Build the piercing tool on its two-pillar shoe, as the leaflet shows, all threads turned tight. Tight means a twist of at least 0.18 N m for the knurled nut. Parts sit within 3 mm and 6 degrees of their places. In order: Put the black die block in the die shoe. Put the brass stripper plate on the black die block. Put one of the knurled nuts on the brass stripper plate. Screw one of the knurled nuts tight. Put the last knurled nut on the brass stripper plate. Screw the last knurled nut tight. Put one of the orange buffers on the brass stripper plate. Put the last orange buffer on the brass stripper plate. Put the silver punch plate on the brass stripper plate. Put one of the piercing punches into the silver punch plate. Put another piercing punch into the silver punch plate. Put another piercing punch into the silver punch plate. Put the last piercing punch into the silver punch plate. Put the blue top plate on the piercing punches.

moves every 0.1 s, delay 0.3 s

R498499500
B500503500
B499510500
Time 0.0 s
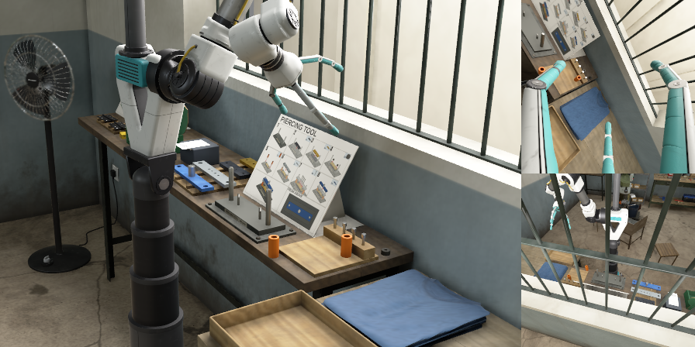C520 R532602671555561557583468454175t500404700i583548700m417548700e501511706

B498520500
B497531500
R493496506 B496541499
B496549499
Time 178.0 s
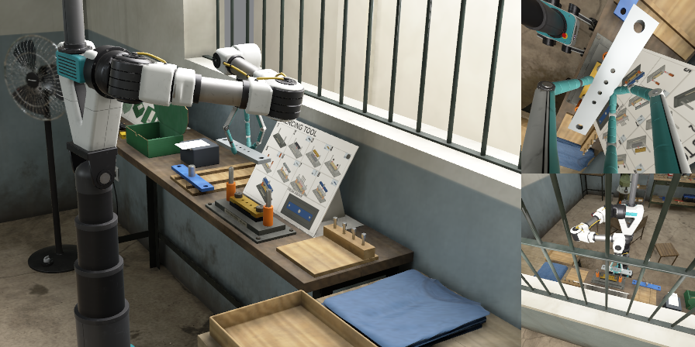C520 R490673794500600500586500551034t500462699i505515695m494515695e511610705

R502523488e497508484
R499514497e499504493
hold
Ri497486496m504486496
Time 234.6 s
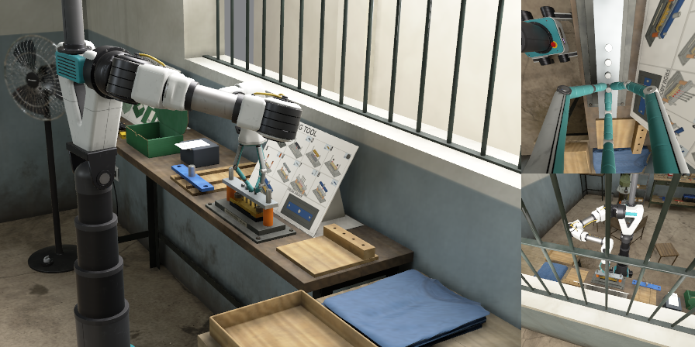C520 R496696773506600499600494502008t500490699i510505699m491506699e508616683

R499504500
R499499500i490495496m511491495
R499498500t500509497i489494496m512490494
hold
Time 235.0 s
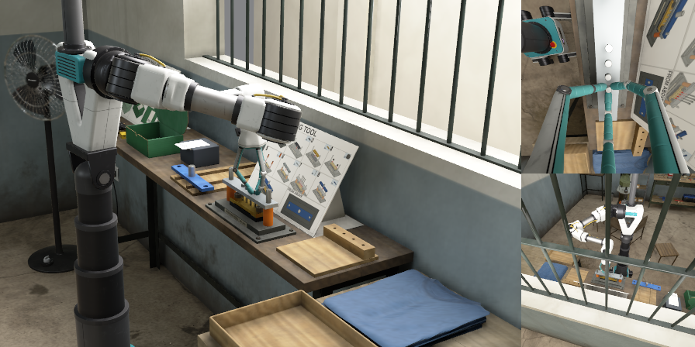C520 R496697773506600500600494502008t500491699i509506699m491506699e507616684

hold
hold
hold
Rt500506498i493496497m509494496
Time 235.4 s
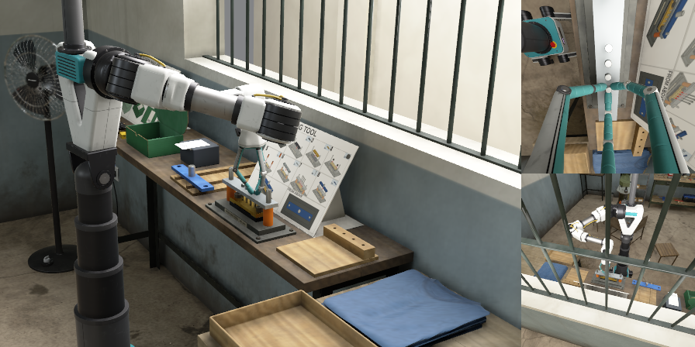C520 R496697773506600500600494502008t500491699i509506699m491505699e507616684

Rt500502499i498499499m503498499
Rt500499500i501500500m499500500
Rt500499500i501501500m499500500
Rt500498500i501501500m498501500
Rt500498500i502501500m498501500
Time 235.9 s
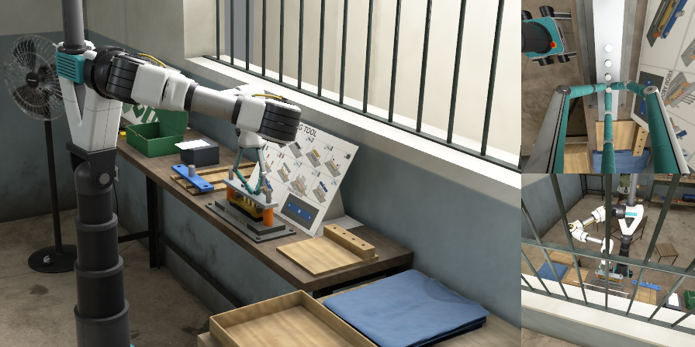C520 R496697773506600500600494502010t500489699i510506699m490506699e507616684

Rt500493500i505503500m495503500
Rt500488500i510506500m490506500
Rt500485500i513507500m488507500
Rt500487500i509505500m491505500
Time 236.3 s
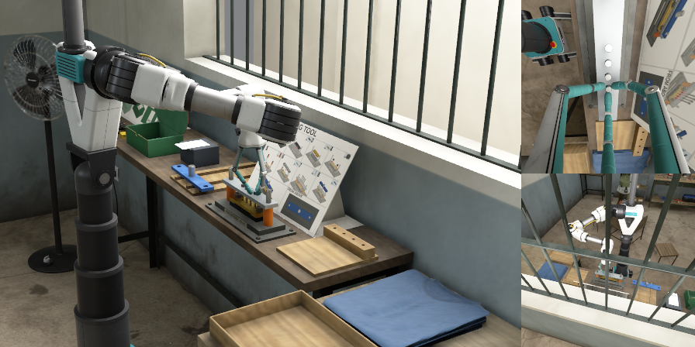C520 R496697773506600500600494502017t500486699i513508699m487508699e507616684

Rt500491500
hold
R498497500t500501500
R498487500
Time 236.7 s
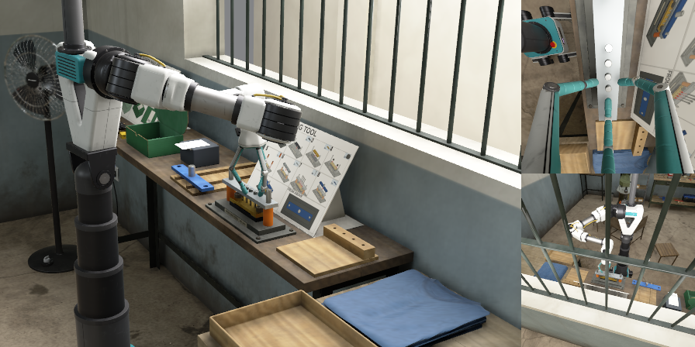C520 R496697773506600500600494502046t500469699i525515699m475514699e507616684

R497475502
R493464511501500499500
R486460521501500499500
R477462535503498498500
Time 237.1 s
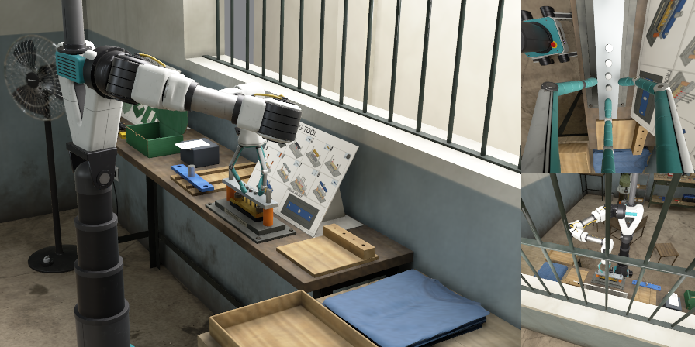C520 R496694773506600500600494502046t500470699i525515699m475515699e508615683

R470468544505495498500e506494540
R465475551509493496500e504498542
R463482553512491495500e502502538
R462488554515490493500e500508534
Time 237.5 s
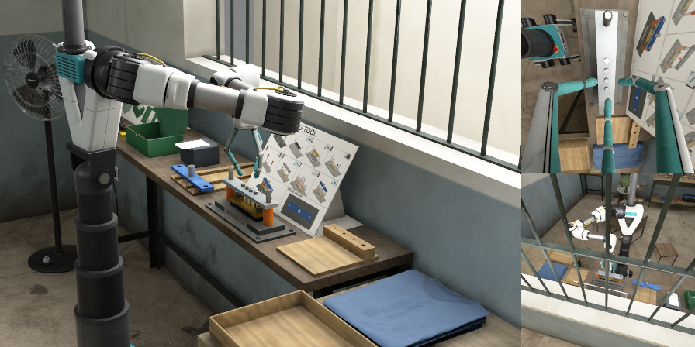C520 R490682783508600503600492504046t500470699i525515699m475515699e510612693

R462493553517488493500e497513532
R461498553517486492500e495517532
R461502554515485493500e493518535
R460505555512485494500e491517540
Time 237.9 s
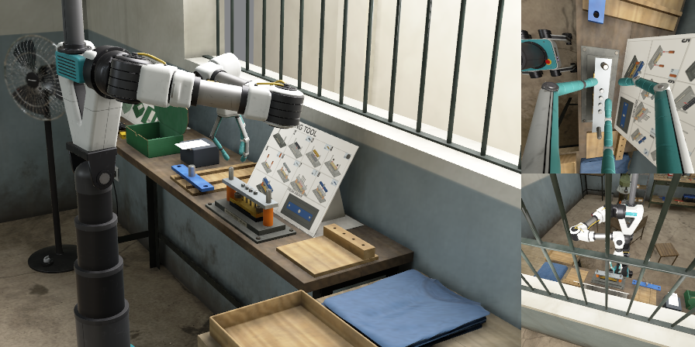C520 R478677802514597520598483513046t500470699i525515699m475515699e510614708

R461508555508485496500e488514546
R462510556499487500500e485506557
R463512556490488503500e480498567
R463513557484490506500e473492575
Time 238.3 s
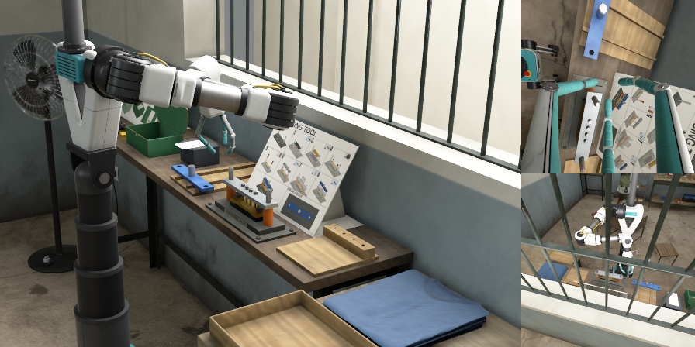C520 R466678822516592536593474526046t500470699i525515699m475515699e507619723

R463515556480491506500
R463520554479493506500
R465525551480495506500
R469532543484497505500
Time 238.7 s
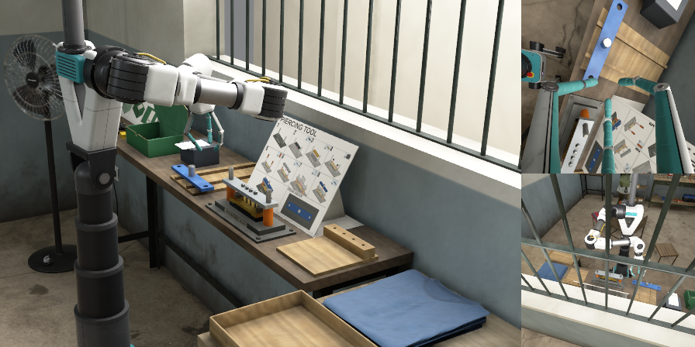C520 R453683840507597523589484542046t500470699i525515699m475515699e498618748

R476536533489498503500
R485534519
R493527508
R498516501
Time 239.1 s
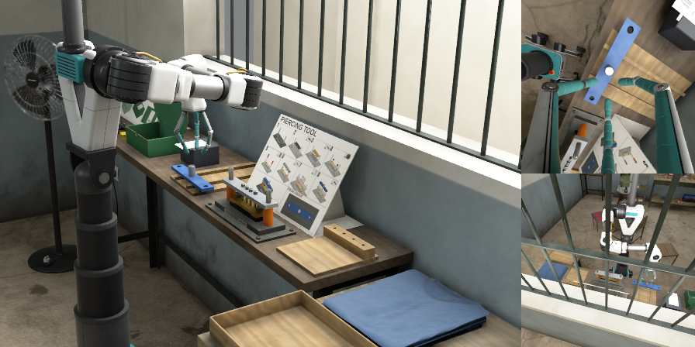C520 R442694855500600501588499548046t500470699i525515699m475515699e482619770

hold
hold
hold
hold
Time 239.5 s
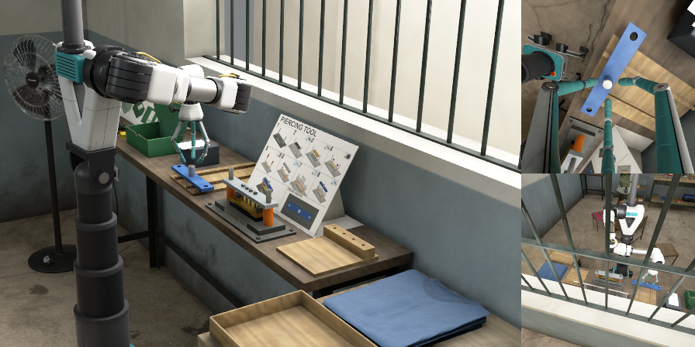C520 R441701857500600500588500548046t500470699i525515699m475515699e478623772

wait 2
R498507501
R498514501
R498521501499500500500e494507502
R498523501
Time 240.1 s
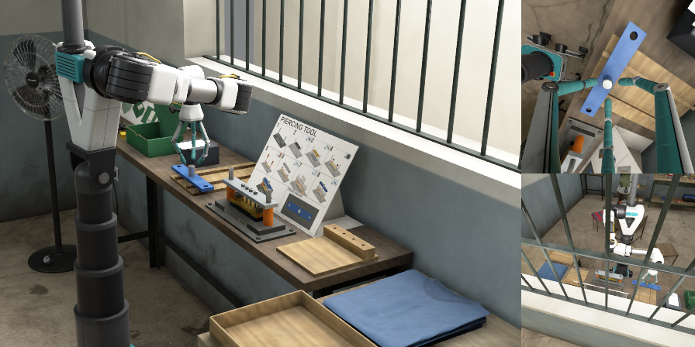C520 R441701857500600500588500548046t500470699i525515699m475515699e478623772

R499521501
R498518500
R499511500
hold
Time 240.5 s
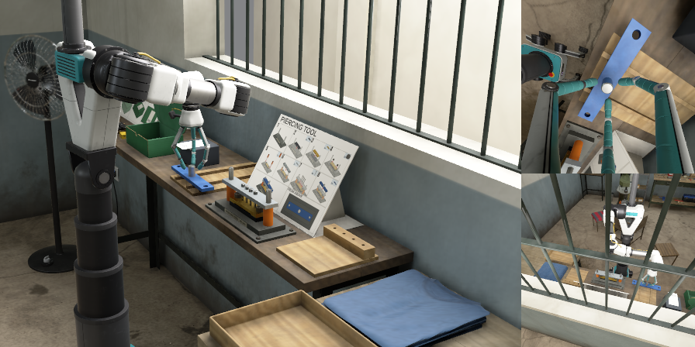C520 R441708857500600499588500548046t500470699i525515699m475515699e476626773

hold
hold
hold
Rt500504500i496497500m504497500
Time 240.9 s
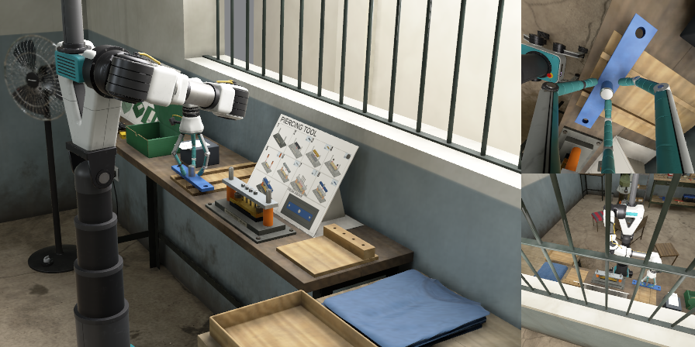C520 R441712857500600500588500548046t500470699i525515699m475515699e476627773

Rt500510500i491495500m509495500
Rt500511500i491494500m510494500
Rt500511500i491494500m510494500
Rt500506500i492495500m504498500
Rt500497500i496498500m501500500
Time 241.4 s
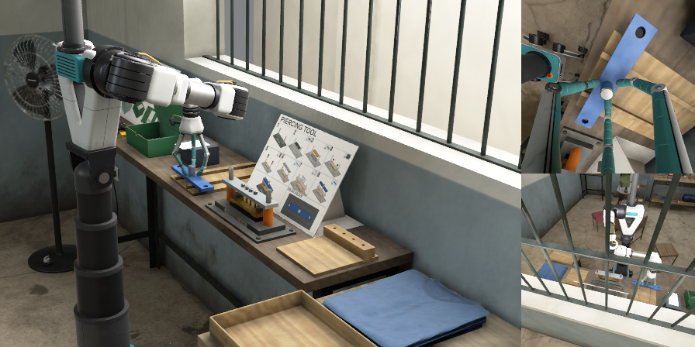C520 R441712857500600500588500548028t500479699i518510699m483510699e476627773

Rt500506498i494497497m508495497
Rt500516495i483491493m519489492
Rt500521493i479488490m523486490
Rm521486490
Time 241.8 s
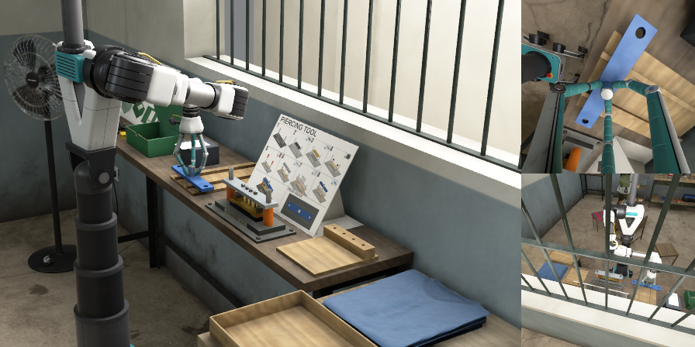C520 R441712857500600500588500548020t500480699i513507699m487508699e476627773

Ri480486490
Rt500519493i479486490m521485490
Rt500520493m522484490
Ri478485490m522484489
Rt500521493m523483489
Ri477484489
R499495500t500522492m524482488
R499489500t500523492i476483488
R500479499
R501467496t500526490i472481485m527480485
R505456489i472480485m528479485
R512446478e527476483
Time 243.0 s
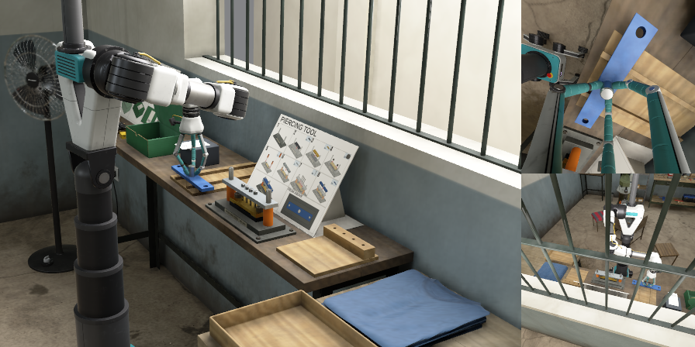C520 R441712857500600499588500548018t500482699i512508699m488508699e476627772

R520442469e534473475
R526443461e537472469
R528448456e537475463
R530452453e536478458
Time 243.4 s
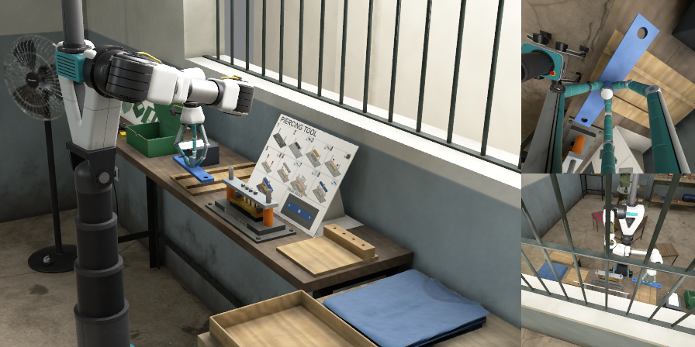C520 R444698853500600500588500548018t500482699i512507699m489507699e484620767

R531456451499499500500e534479455
R533460449e532481451
R534464448499499500500i473479485m527479485e529483449
R535467447e527483445
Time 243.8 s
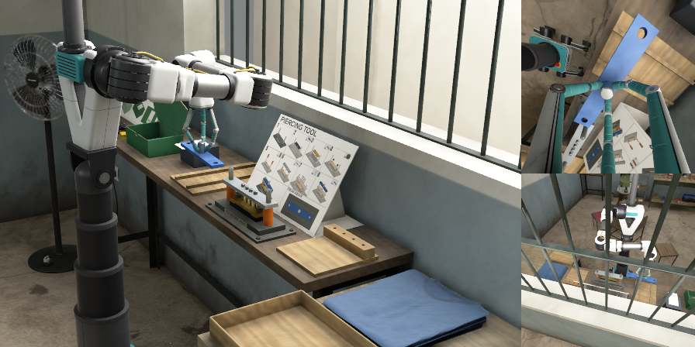C520 R454682838500600501588499548018t500482699i512507699m489507699e497613754

R535472446499499501500e524487441
R536476445e521487438
R536481443499499500500e517491436
R537486443e513493434
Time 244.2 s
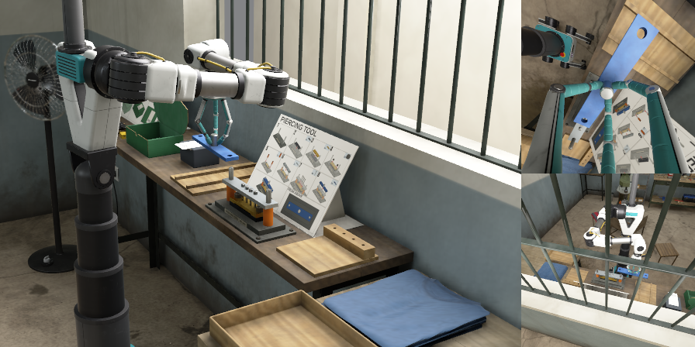C520 R466672820500600501587499549018t500482699i512507699m489507699e506608735

R536495443499499500500e509498431
R536503444i473478485e504501432
R532514449499499500500e500504438
R527523457e497508446
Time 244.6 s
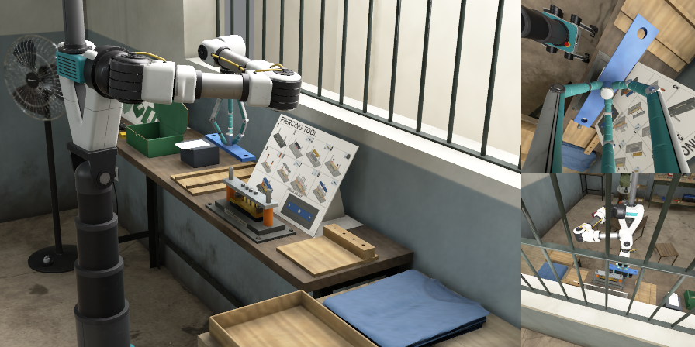C520 R479667801500600501586500550018t500482699i512507699m488507699e511605712

R518528470e496511461
R509526484e496512478
R502518494e498507488
hold
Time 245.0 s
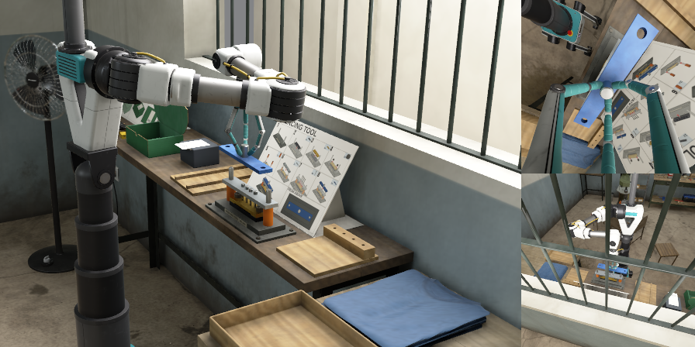C520 R490674784500600500586500551018t500481699i512507699m488507699e510608694

R498500500
R498496500i474478485m526479485
hold
hold
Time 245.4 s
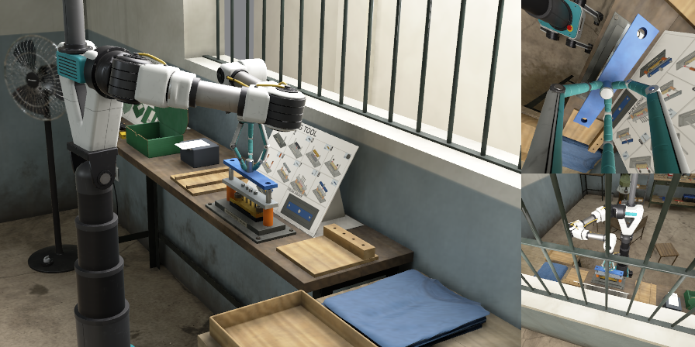C520 R492681781500600500586500551018t500481699i512507699m488506699e510610692

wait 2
R498496500500499500500
R498497501499498500500
R498498501
R497500501499498500500
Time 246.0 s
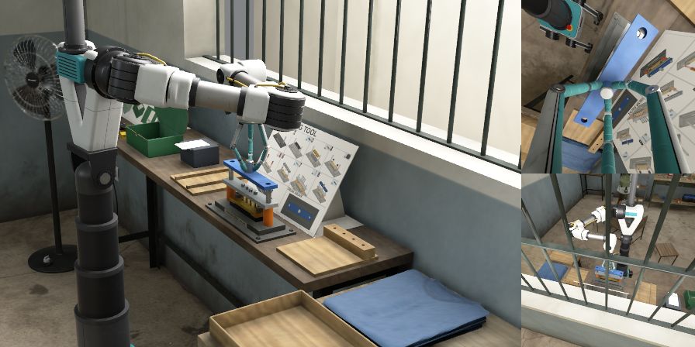C520 R492681781500600500586500551018t500481699i512507699m488506699e510611692

R497501501i475477485m525479486
R497503500
R498504500
R498506500
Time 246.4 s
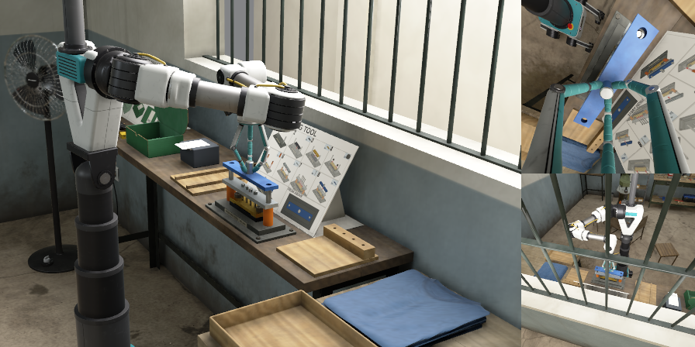C520 R492683781500600499585501553018t500481699i513507699m488506699e510611693

R498509500
R498511500
R498511500
R498509500
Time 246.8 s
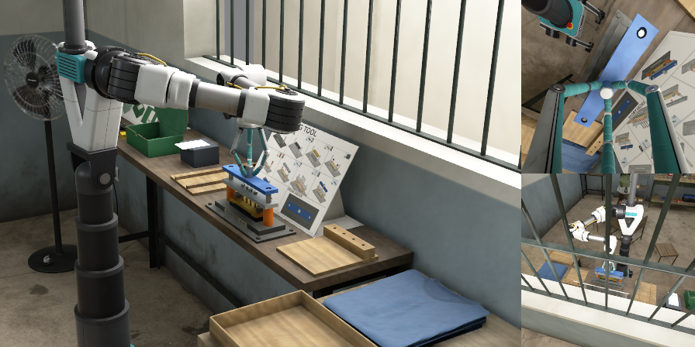C520 R492686781500600499585501553018t500481699i513506699m488506699e510613693

R498504500
hold
hold
R498495500
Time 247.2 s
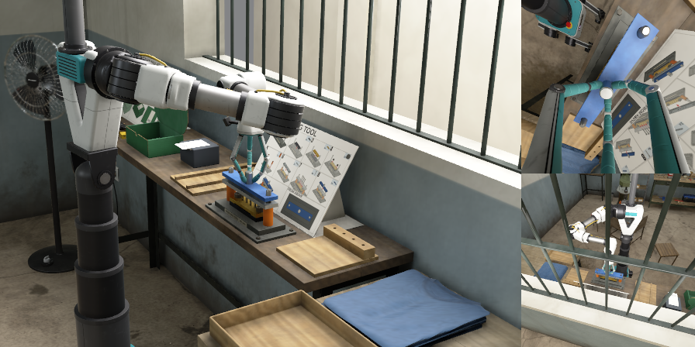C520 R492691781500600499585501553018t500481699i513506698m488506699e509615692

hold
hold
Rm524479487
R498495500
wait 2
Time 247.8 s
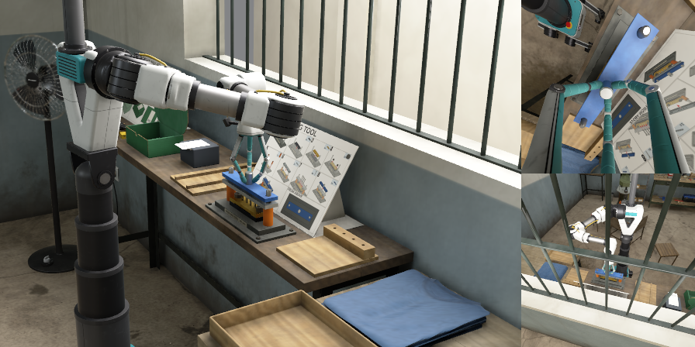C520 R492691781500600499585501553018t500481699i513506699m488506699e509615692

hold
Rt500525491i475480487m523481488
R498499500t500512496i489489495m511490495
Rt500499500i501500500m500500501
Rm499500500
Rt500499500i501501500m499501500
R498499500t500499500i501501500m499501499
Rt500497500i503501500m498501500
Rt500491500i510505500m489506500
Rt500486500i514508500m485509500
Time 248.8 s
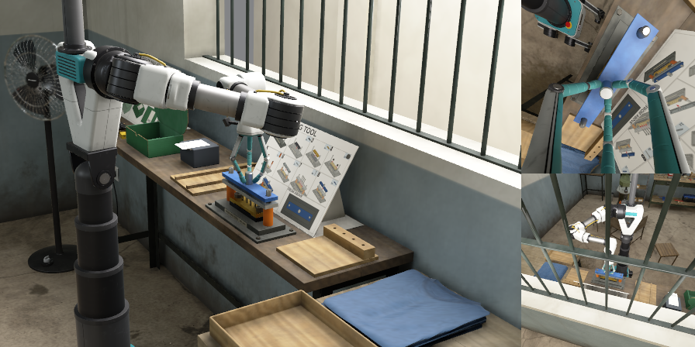C520 R492691781500600499585501553024t500478699i515508699m486508699e509615692

Rt500483500i516510500m483510500
Ri512508500m488508500
Rt500495500
Rm497502500
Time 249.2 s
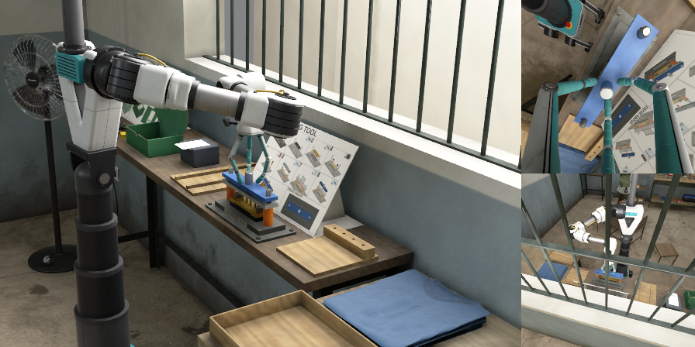C520 R492691781500600499585501553056t500463699i529516699m471516699e509615692

R499494500t500501500
R499487500
R499474500
R499463500
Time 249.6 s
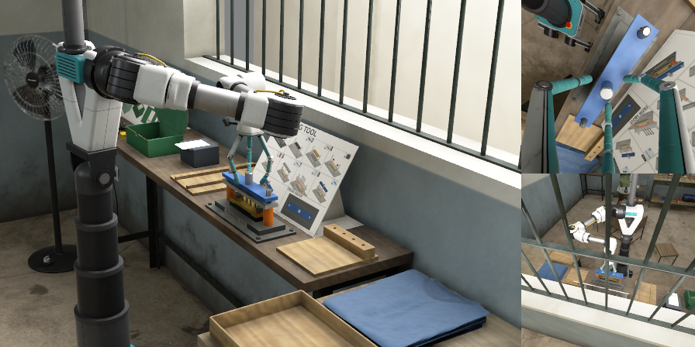C520 R492690781500600499585501553070t500458699i535520699m465521699e509615692

R503454495501500498500
R508450488502500497500
R516453477503500496500
R524460468504500494500
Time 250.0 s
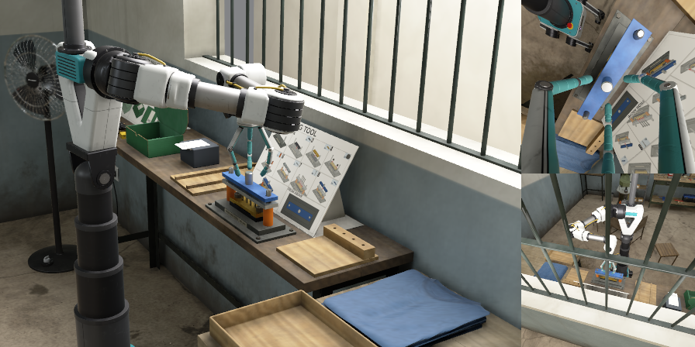C520 R492680781501600499585500553069t500459699i536520699m465521699e510611692

R528468464504500493500
R527474463504500493500
R523479469503500494500
R518484476503500495500
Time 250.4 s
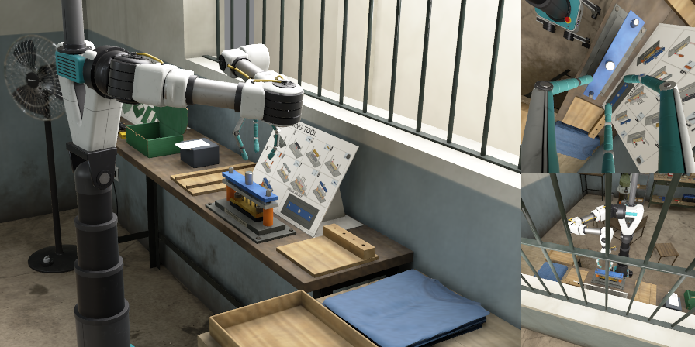C520 R500666772507600504584492553069t500459699i536520699m465521699e508604679

R512489485
hold
R501497497
hold
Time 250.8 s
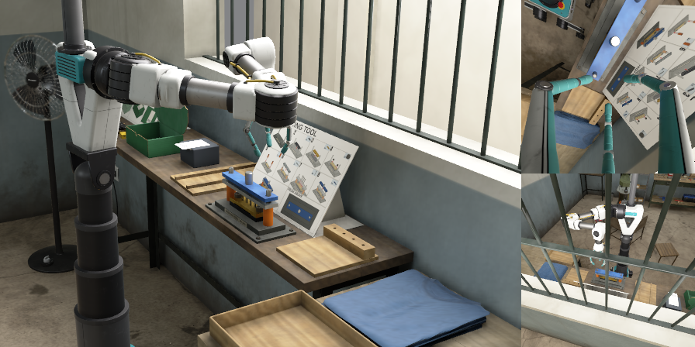C520 R508660763513599508584485553069t500459699i536520699m465521699e504601667

hold
hold
hold
hold
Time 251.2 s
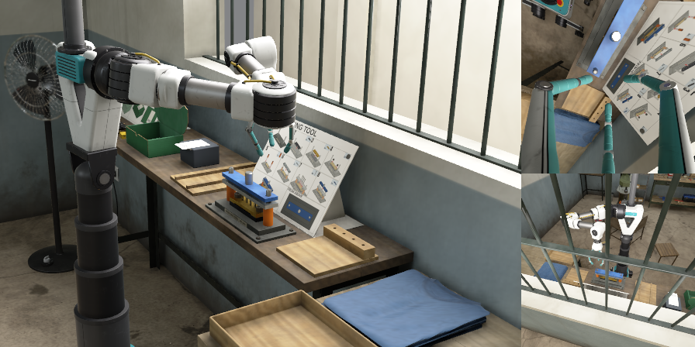C520 R508660762513599508584485553069t500459699i536520699m465521699e504601666

hold
hold
hold
hold
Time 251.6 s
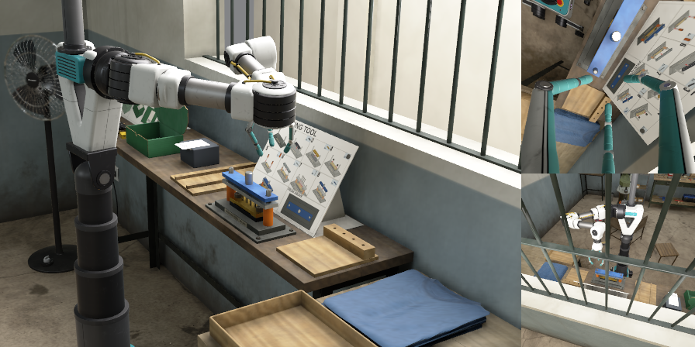C520 R508660762513599508584485553069t500459699i536520699m465521699e504601666

hold
hold
hold
hold
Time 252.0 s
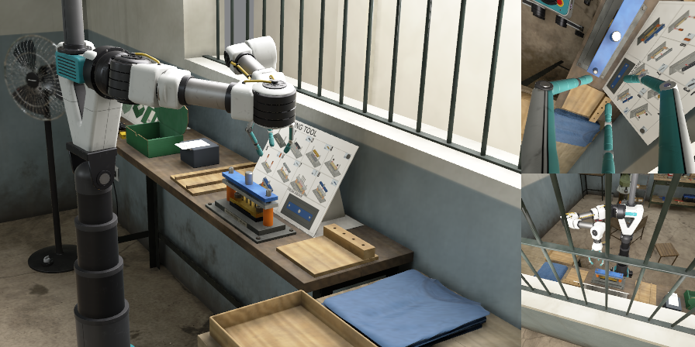C520 R508660762513599508584485553069t500459699i536520699m465521699e504601666

done
